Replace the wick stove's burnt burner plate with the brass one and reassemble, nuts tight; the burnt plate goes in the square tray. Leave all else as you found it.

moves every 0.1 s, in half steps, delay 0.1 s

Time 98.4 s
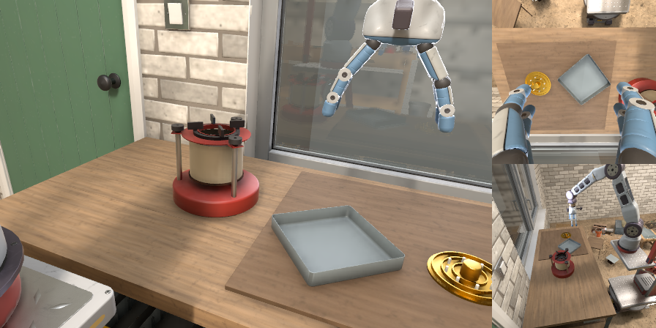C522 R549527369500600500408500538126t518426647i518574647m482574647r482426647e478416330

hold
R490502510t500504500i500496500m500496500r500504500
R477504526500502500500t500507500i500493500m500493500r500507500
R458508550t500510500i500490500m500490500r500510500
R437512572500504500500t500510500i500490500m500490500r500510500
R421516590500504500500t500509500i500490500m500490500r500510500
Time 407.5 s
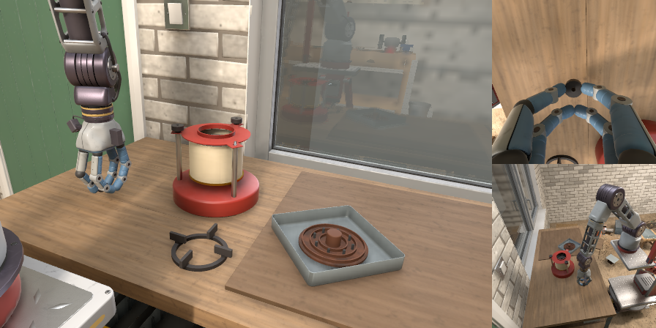C522 R428586422500600500544500590021t519481647i518518647m482507643r482493642e429437384

hold
R508484501500494500500
R520462502500486500500
R534434501500478500500
R547416501500470500500
R555398501502464499500
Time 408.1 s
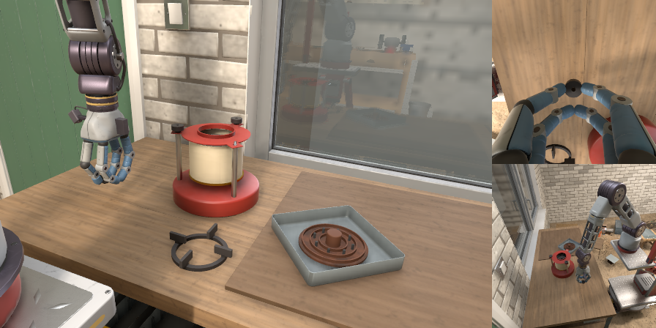C522 R432579422500600500535500594021t519481647i518518647m482507643r482493642e432431379

R559392503500460500500
R561394502499460498500
R564406502499460498500
R577434502499450498500
R596464504500438500500
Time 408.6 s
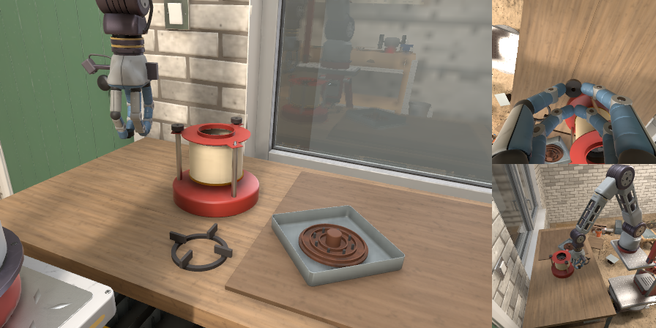C522 R447552423500600500500500600021t519481647i518518647m482507643r482493642e439418360

R613484506500426500500
R623490506499420498500
R626494506500418497500
R623496506500418497500
R611496503499426498500
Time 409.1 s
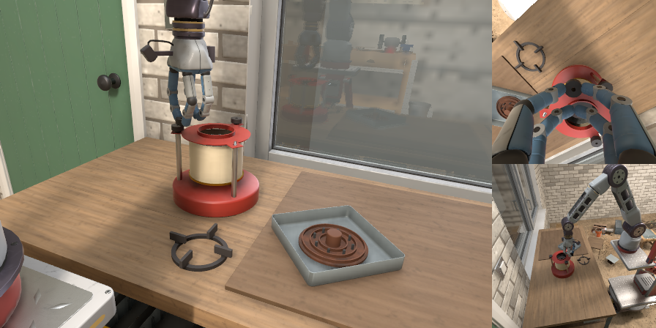C522 R477546424499600500439499579021t519481647i518518647m482507643r482493642e452419359

R593498504499438498500
R567498503502456499500
R542500502502472499500
R518500500499486498500
R506500501
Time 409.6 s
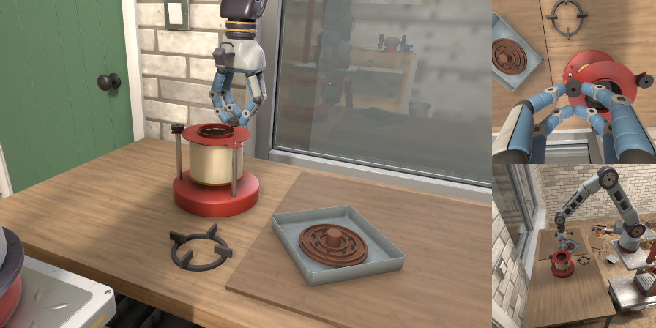C522 R499545425499600500408499540021t519481647i518518647m482507643r482493642e463423360

hold
R500498500502500499500
hold
R500500500
hold
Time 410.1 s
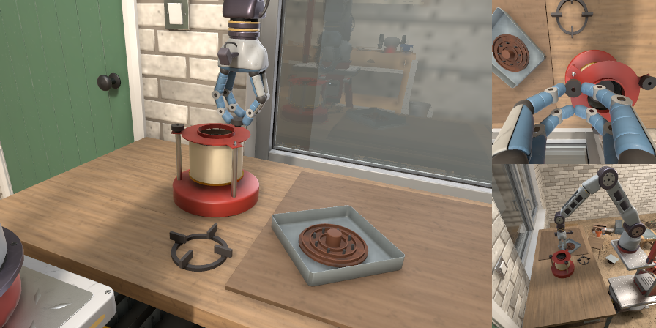C522 R500545425500600500408500538021t519481647i518518647m482507643r482493642e463423360

hold
hold
R498512494
R496524488498498501500
R496530488
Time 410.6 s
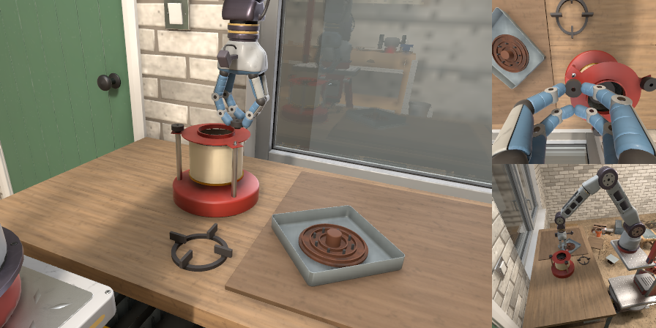C522 R499547424500600500408500538021t519481647i518518647m482507643r482493642e463423361

R497530490
R498524494
R500518497502506499500
R503510495500542500500
R511504491500580500500
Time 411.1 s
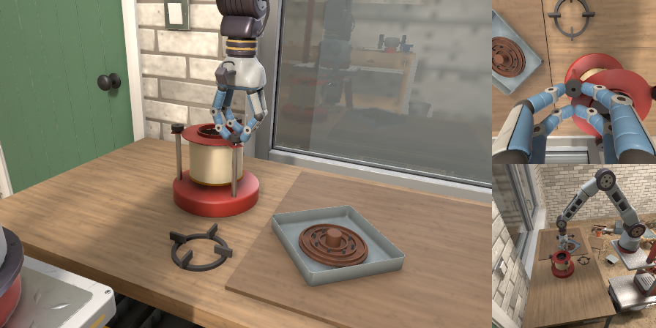C522 R499553422500600500409500542021t519481647i518518647m482507643r482493642e464425363

R512500490500598500500
R510500487500602500500
R507500487501602502500
R503500485501602502500
R500500484500604500500
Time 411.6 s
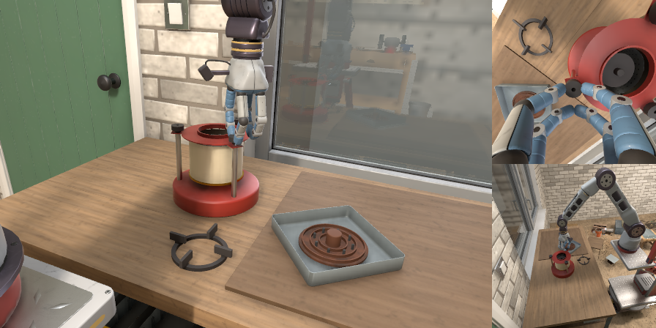C522 R501553419500600500476499597021t519481647i518518647m482507643r482493642e466424361

R497500484500604500500
R496500485500602500500
R494502487500602500500
R490502488500602500500
R487500490500604500500
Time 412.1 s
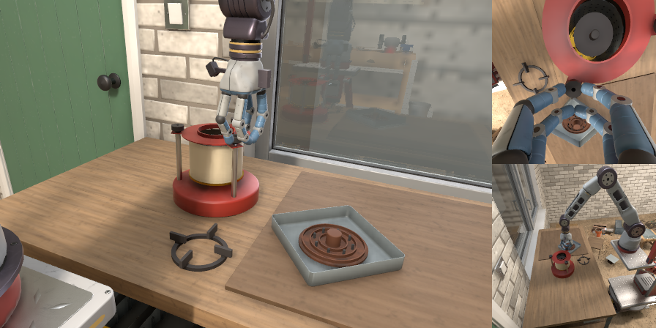C522 R500554415500600500565499576021t518481647i518518647m482507643r482493642e465423359

R487500493500604500500
R485500494501602502500
R483500498501602502500
R484500503498602501500
R485500504498602501500
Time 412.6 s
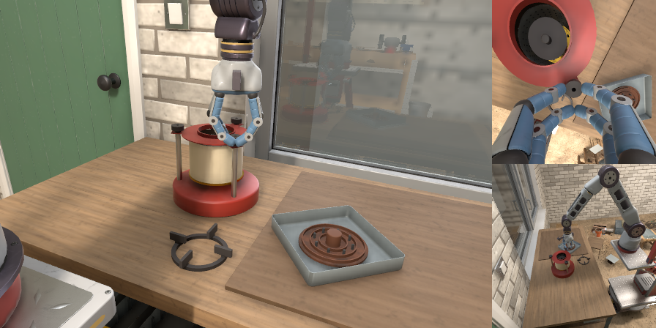C522 R496554414500600500600500492021t518482647i518519647m482507643r482493642e463421358

R485502507500604500500
R488502510500604500500
R489500512500602500500
R491500515501602502500
R494500515501596502500
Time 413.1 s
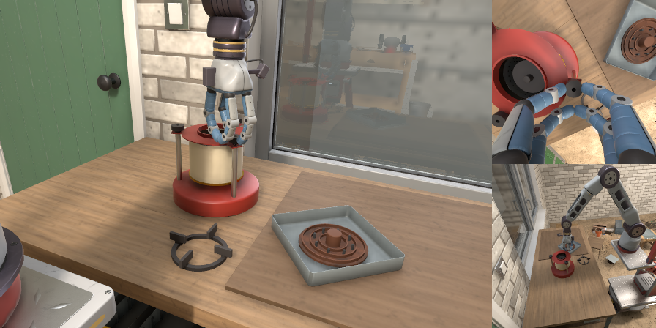C522 R493553416500600499552499415021t518482647i518519647m482507643r482493642e462422359

R498500510500562500500
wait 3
Rt500505499i500492498m500499500r500501500
Rt500499500i500499500m500499500r500501500
Ri500501500m500501500r500499500
hold
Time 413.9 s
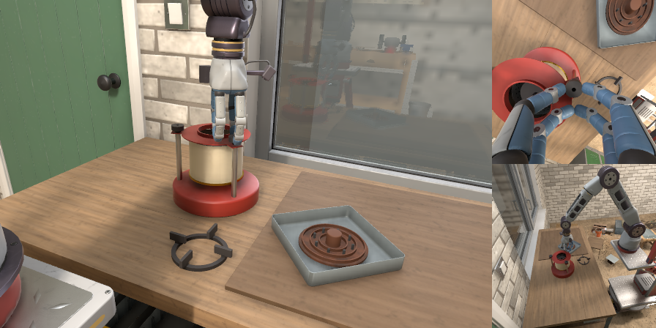C522 R493553417500600500518500402024t518480647i518520648m482507643r482493643e461422360

R500502500t500499500i500501500m500502500r500498500
Rm500502500
Rt500495500i500505500m500506501r500494501
Rt500494500i500506499m500512502r500488502
Rt500496500i500504499m500513503r500487503
Rm500511502r500489502
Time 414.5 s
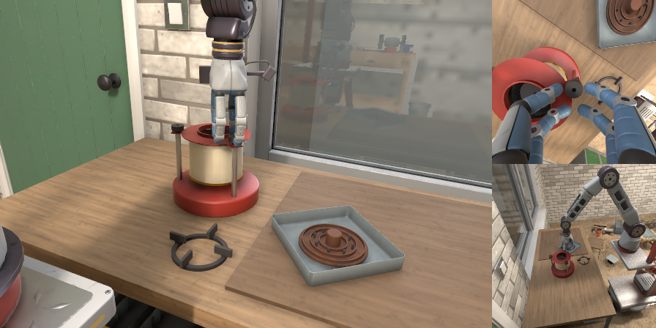C522 R493554417500600500518500402034t518475647i518525647m482515644r482485644e461422360

Rm500507502r500493502
hold
R503500497500474500500
R509500492500428500500
R514500491500392500500r500499500
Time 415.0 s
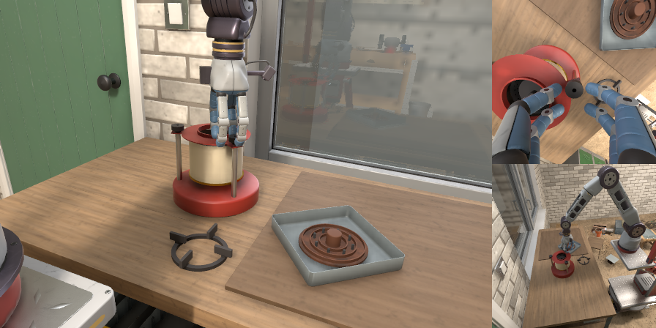C522 R493554417500600500532500405035t518475647i518526647m482524647r482476646e461422360

R516500495500380500500
R516500500500378500500
R512500506500378500500
R506500508502378499500t500504500i500496500m500496500r500503500
R503500510502378499500t500506500i500495500m500495500r500505500
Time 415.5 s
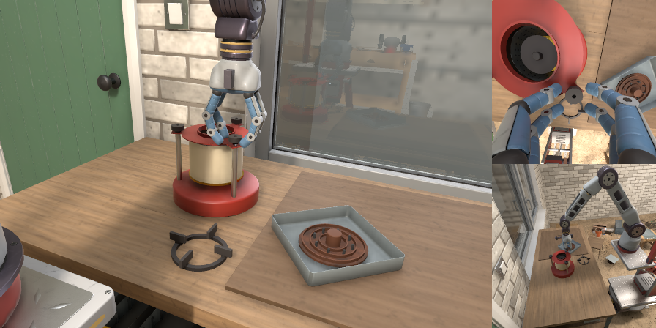C522 R497554417500600500599500485035t518475647i518526647m482524647r482475647e463423360

R502498509500378500500t500506500i500495500m500495500
R501500504499378498500t500506500i500495500m500495500r500505500
R500500500500378500500i500495500m500496500r500505500
R500500500500378500500t500502499i500497499m500497499r500503499
R500500500500380500500t500506498i500492498m500492498r500508498
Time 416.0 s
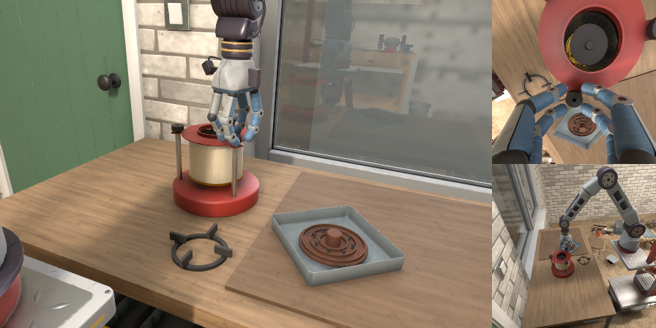C522 R497554418500600500557500582019t518483647i518518647m482517647r482482647e463423360

R500500500500380500500t500501500i500498500m500499500r500502500
R500500500500378500500t500503499i500496499m500496499r500503499
R500500500500378500500t500497501i500502501m500503501r500498501
R500500500499378498500m500502501
R500500500500378497500t500498501
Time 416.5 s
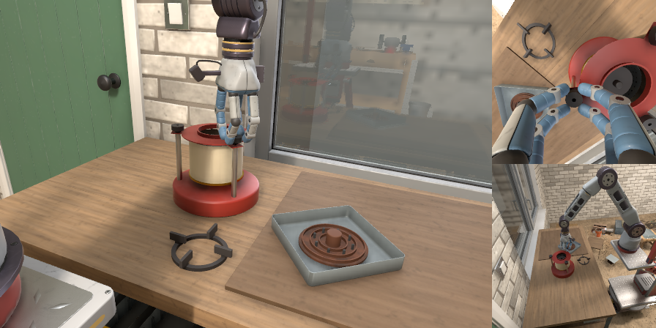C522 R497553418499600500451500587013t518485646i518515646m482514646r482485646e464423360

R500500500500378500500
R500500500500378500500
R500500500500378500500t500503500i500497500m500496500r500503500
R499500498500378500500t500505500i500495500m500495500r500504500
R500500500500378500500t500505500m500495500r500504500
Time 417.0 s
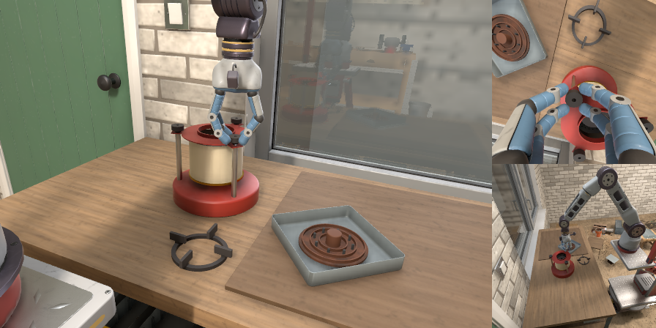C522 R497553418500600500400500494013t518485647i518515647m482514647r482485646e464423360

R500500500500378500500t500505500i500495500m500495500r500504500
R500500500500432500500t500505500i500495500m500495500r500504500
R500500500500528500500t500505500i500495500m500494500r500504500
R500500500500596500500t500505500i500495500m500494500r500504500
R500500500500620500500i500496500r500504500
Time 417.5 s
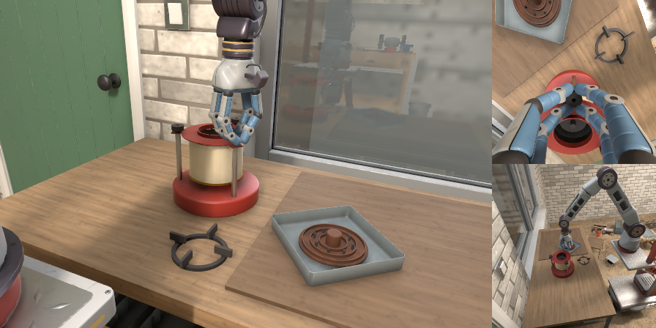C522 R497553418499600500411499454000t518493647i518508647m482508647r482491646e464423360

R500500500500622500500t500502499i500499500m500497499r500502500
R500502500500622500500t500506497i500493497m500491496r500506498
R500502500500622500500t500510495i500488494m500486493r500511495
R500500500500624500500t500512495i500485493m500483492r500514494
R500500500500624500500r500513494
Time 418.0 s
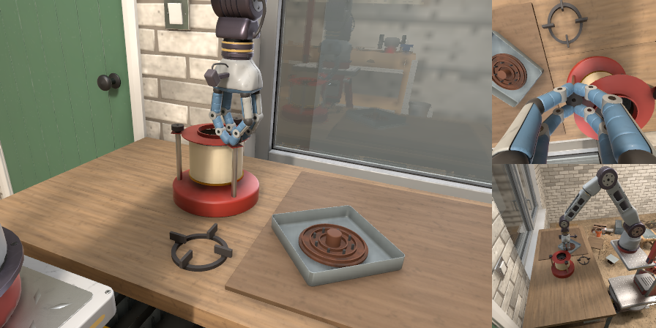C522 R497554418500600500420500560000t519494647i518506647m482506647r482494646e464423360

R500500500501622502500
R500500500501622502500
R500500500500622500500
R500500500498622501500
R500500500501624502500
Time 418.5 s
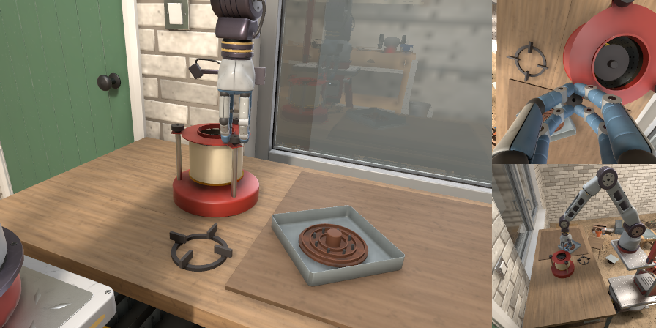C522 R497554418500600500519500598000t519495647i518506647m482505647r482494646e463423360

R500500500500624500500
R500500500500622500500
R500500500500622500500
R500500500500622500500
R500500500500622500500
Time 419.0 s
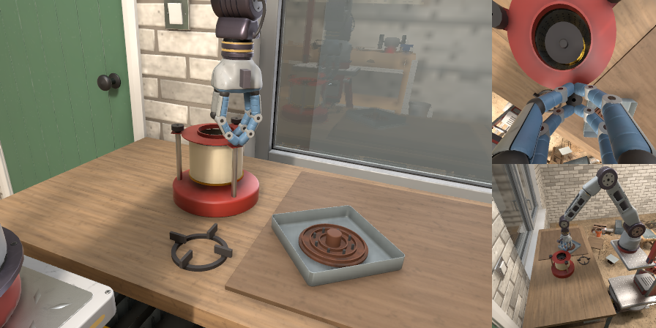C522 R497554418500600500597500525000t519495647i518506647m482505647r482494646e463423361

R500500500501622502500
R500500500501624502500
R500500500500624500500
R500500500500622500500
R500500500500622500500
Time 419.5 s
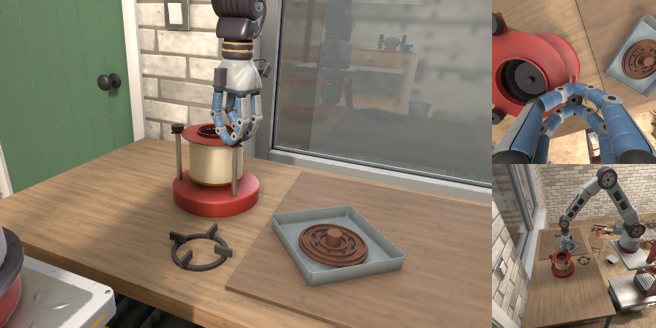C522 R497554418500600500564500423000t519495647i518506647m482505647r482494646e464423361

R500500500500622500500t499508496i500488494m500487494r500510495
R498500501500622500500t499501498i500496497m500498497r500500498
R500500500500570500500t499492499i500506499m500509500r500491501
R501500502500474500500t499490500i500510500m500513500r500488502
R501498502500404500500t500490500i500511501m500514501r500487502
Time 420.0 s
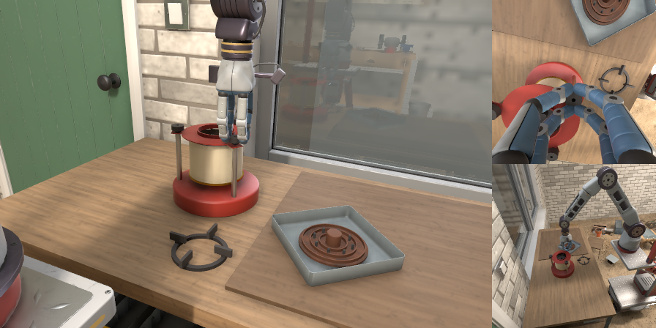C522 R497554418500600500486500401001t518491646i518508646m482506646r482493645e464423361

R500498500500380500500i500509501m500511501
R499500498500378500500t500498500i500503500m500504500r500497500
R500500500499378498500m500499500
R500500500499378498500t500501500i500499500m500498500r500501500
R500500500500378500500
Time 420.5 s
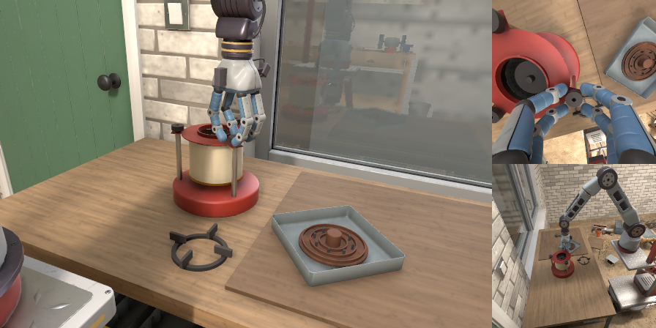C522 R497554418500600500581499442018t518483646i518517646m482517646r482483646e463423361

R500500500500378500500
R500500500500378500500
R500500500500378500500
R500500500500378500500
R500500500500376500500
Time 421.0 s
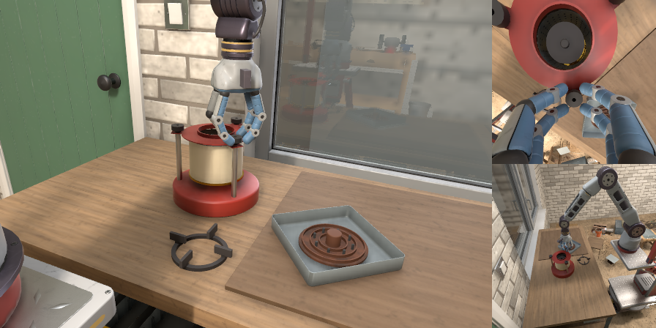C522 R497554418500600500588500548017t519484646i518517647m482516647r482484646e463423361

R500500500500376500500
R500500500500378500500
R500500500500378500500
R500500500500378500500
R500500500500378500500
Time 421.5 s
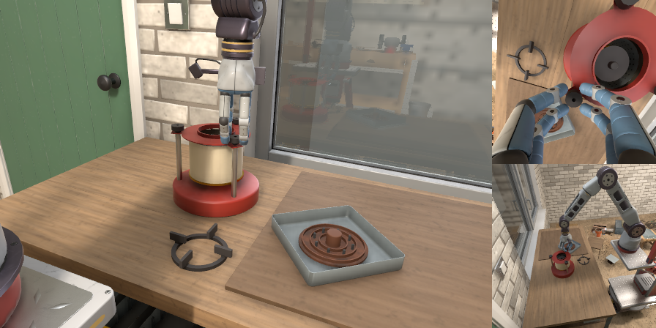C522 R497554418500600500495500600017t519484646i518516647m482516647r482484646e464423360

R500500500499378498500
R500500500499378498500
R500502500500378500500
R500502500500378500500
R500500500500378500500t500503500i500497500m500497500r500503500
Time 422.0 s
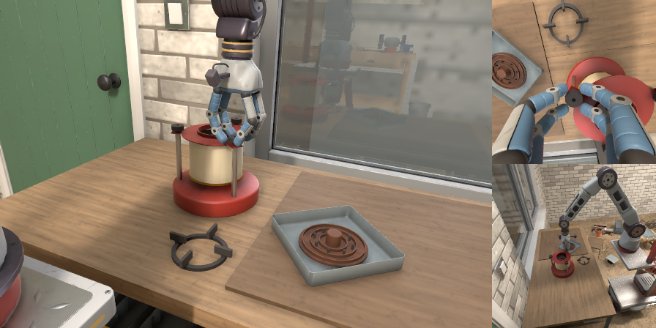C522 R497554418500600500408500539017t519484646i518516647m482516647r482484646e464423361

R500498500500378500500t500505500i500495500m500495500r500505500
R500500500500378500500
R500500500502376499500t500505500i500495500m500495500r500505500
R500500500502404499500t500505500i500495500m500495500r500505500
R500500500500452500500i500495500m500495500r500505500
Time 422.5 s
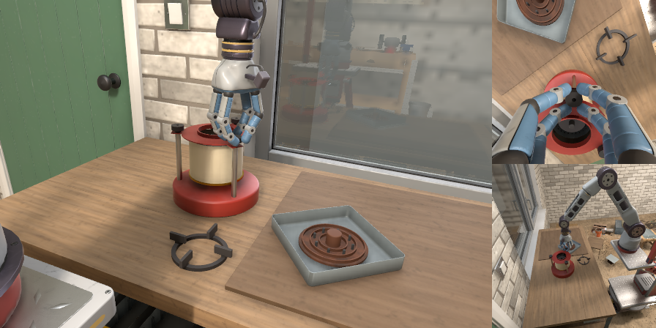C522 R497554418500600500424500435005t519490646i518511647m482511647r482489647e464423361

Rt500505500i500495500m500495500r500505500
R500500500t500501500i500499500m500499500r500501500
Rt500503498i500494497m500495497r500505497
R500500500500528500500t500505497i500491495m500491495r500509495
R500500500500574500500
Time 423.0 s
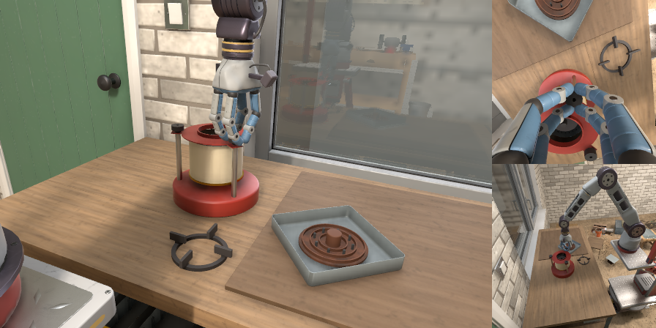C522 R497554418500600500431500428000t519493646i518507647m482507646r482493646e464423361

R500500500500608500500t500506497i500490496m500491496r500509496
R500498500500620500500
R500498500500622500500t499506498i500492497m500491497r500508497
R500498500500624500500t499507498i500491496m500490496r500509496
R500498500500624500500t499507497i500490495r500510495
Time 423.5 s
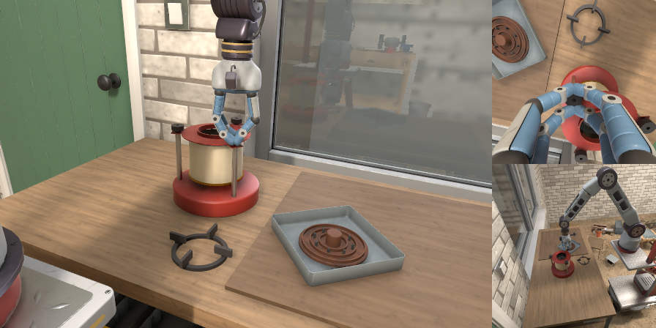C522 R497554418500600500402500519000t519495645i518504645m482505645r482496645e464423361

R500498500501622502500m500489495
R500500500501622502500t499507497r500511495
R500500500500622500500i500490495
R500498500500622500500
R500498500501624502500
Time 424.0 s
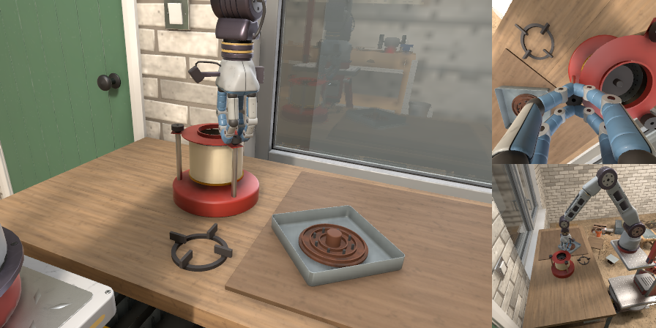C522 R497554418500600500475500597000t519496646i518503645m482504645r482496645e464423361

R500500500501624502500
R500500500500622500500
R500498500500622500500
R500498500501622502500
R500500500501622502500
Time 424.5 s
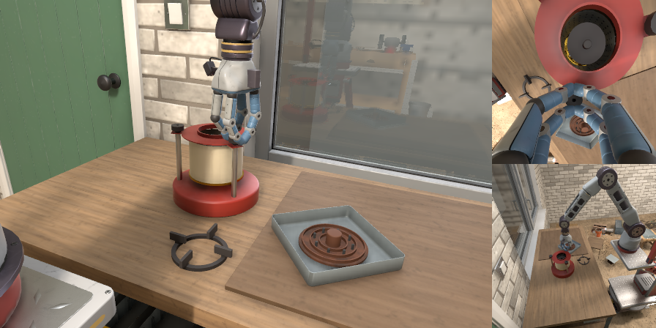C522 R497554418500600500576500565000t519496646i518503645m482504645r482497645e463423361

R500500500500622500500
R500498500500624500500
R500498500500624500500
R500500500501622502500
R500500500501622502500
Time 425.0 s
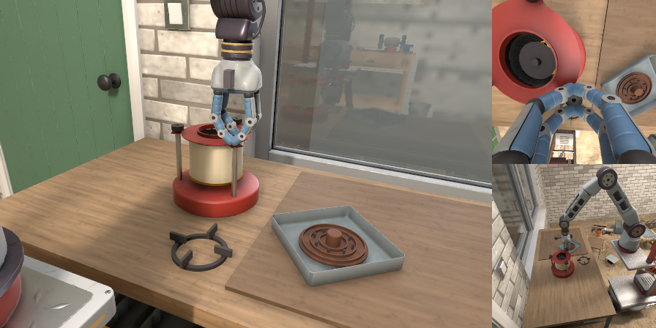C522 R497554418500600500591500459000t519496646i518503645m482504645r482497645e464423361

R500498500500622500500
R500498500500622500500
R500500500500622500500t500505497i500492496m500491496r500508496
R500500500500624500500t500498499i500500499m500499499r500500499
R500498500500570500500t499491501i500509501m500508501r500491501
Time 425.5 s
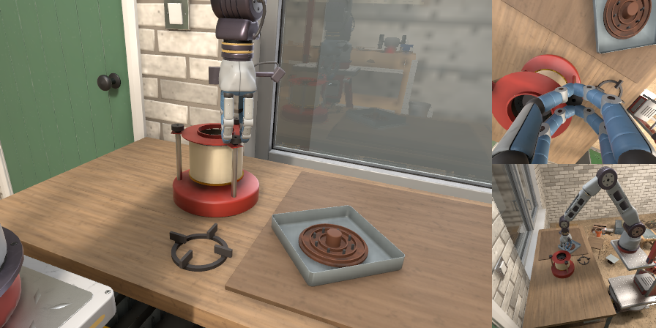C522 R497554418500600500503500400000t519496646i518503645m482504645r482497645e464423361

R500498500500474500500t499488501i500513501m500511501r500488501
R500500500500404500500t499489501i500513501m500512501r500487501
R500500500500380500500t500494500i500510501
R500500500500378500500t500499500i500503501m500503500r500497501
R500500500500378500500
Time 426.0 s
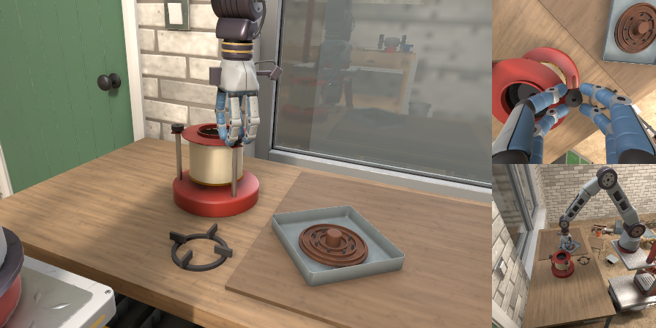C522 R497554418500600500548500412018t518483646i518517646m482517646r482483646e464423361

R500500500500378500500i500498500m500499500
R500500500500378500500r500501500
R500500500502376499500i500499500
R500500500502376499500
R500500500499378498500
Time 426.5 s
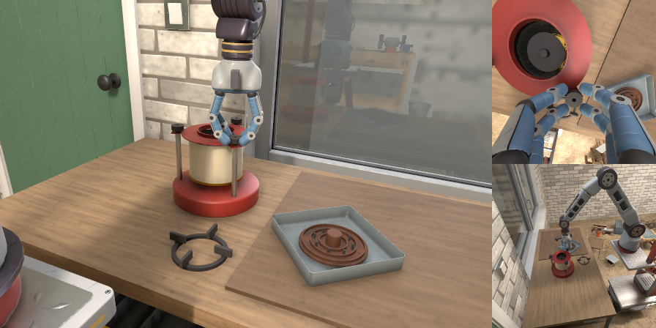C522 R497554418500600500600500506016t518484646i518516647m482516646r482483647e464423361

R500500500499378498500
R500500500500378500500
R500500500500378500500
R500500500500378500500
R500500500500378500500
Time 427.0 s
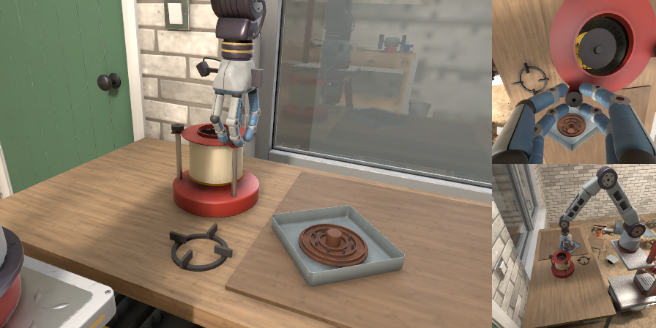C522 R497554418500600500539500592016t518484646i518516647m482516646r482484647e464423360

R500500500500378500500
R500502500499378498500
R500500500499378498500
R500500500500378500500
R500500500500378500500
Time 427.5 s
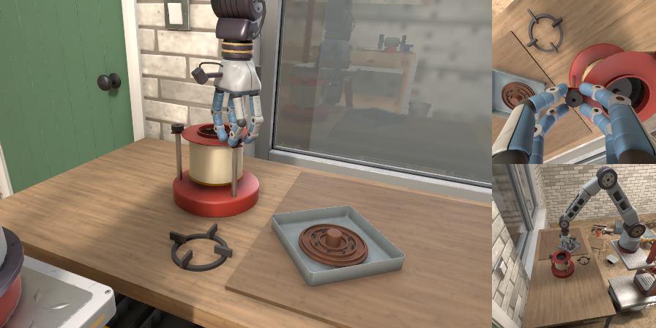C522 R497554418500600500434500575016t518484646i518516647m482516646r482484647e464423361

R500500500500378500500
R500500500500376500500t500503500i500496500m500497500r500504500
R500500500500376500500t500505500i500495500m500496500r500506500
R500500500502378499500i500495500m500495500
R500500500502378499500t500505500i500495500m500495500r500506500
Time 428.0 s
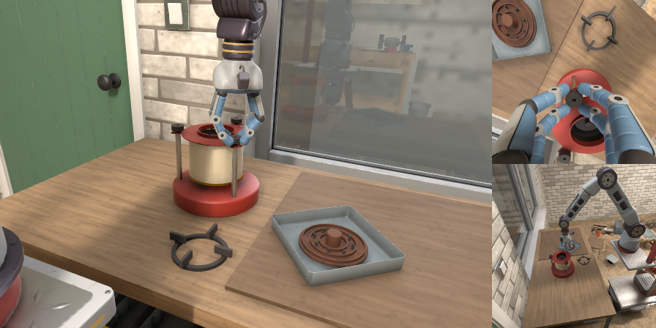C522 R497554418499600500404499472009t518487646i518513647m482514646r482487647e464423361

R500500500499432498500t500505500i500495500m500495500r500506500
R500500500499526498500t500505500i500494500m500495500r500506500
R500500500500596500500t500505500i500494500m500495500r500505500
R500500500501620502500t500502500i500498499m500497500r500502499
R500500500501622502500t500504498i500495497m500494497r500506497
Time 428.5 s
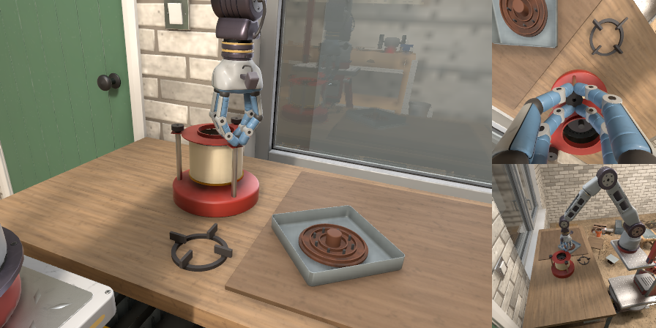C522 R497554418500600500403500475000t518492647i518507647m482508647r482494648e464423361

R500500500500622500500t500507496i500490494m500490494r500511494
R500500500500622500500t500509495i500487493m500487493r500514493
R500500500500624500500
R500500500501624502500i500487494r500513494
R500500500501622502500
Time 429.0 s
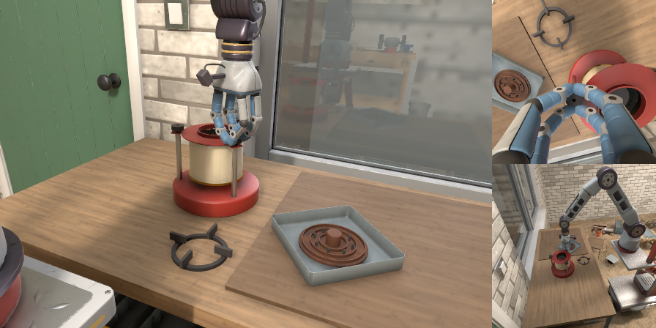C522 R497554418500600500436500577000t519494646i518506646m482507646r482495646e464423361

R500498500500622500500
R500498500498622501500
R500500500501622502500
R500500500501624502500
R500498500500624500500
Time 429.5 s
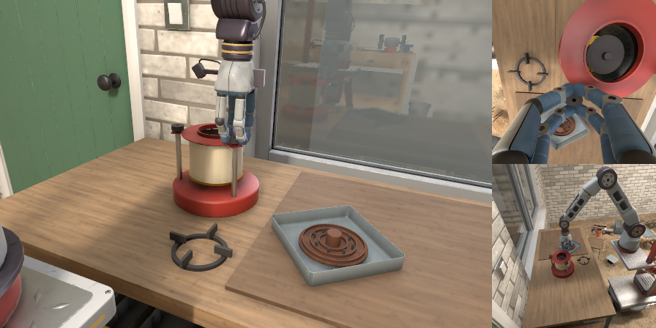C522 R497554418500600500541500591000t519493646i518505646m482507646r482495646e464423361

R500500500500622500500
R500500500500622500500
R500498500500622500500
R500500500500622500500
R500500500501622502500
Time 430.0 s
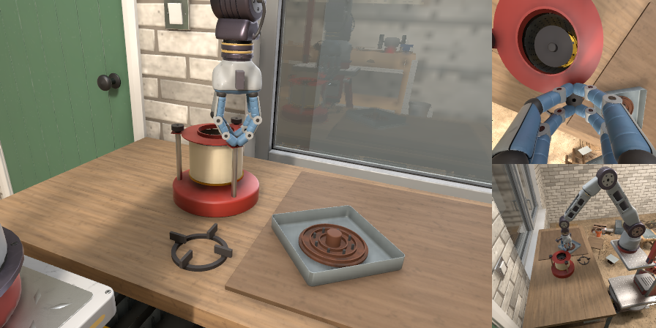C522 R497554418500600500600500503000t519493646i518505646m482507646r482495646e464423361

R500500500501624502500
R500500500500624500500
R500500500500622500500
R500498500500622500500
R500498500500622500500t500504499i500495498m500494498r500504498
